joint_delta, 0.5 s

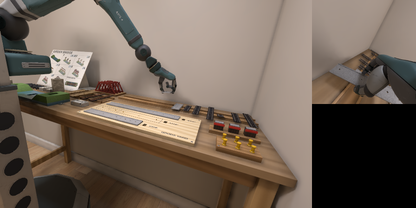R joints 69 49 93 -6 26, 331 -624 87, 31 -8 -95, 1 -100 8, 24, tips 16 18 124, 15 71 126, 7 44 67. Torso joints 642. Base. Camera -428 -708 226, 94 18 -27, 21 -97 8

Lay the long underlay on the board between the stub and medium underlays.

R483468466574291485t500506499i501495499m500500500 B500500500
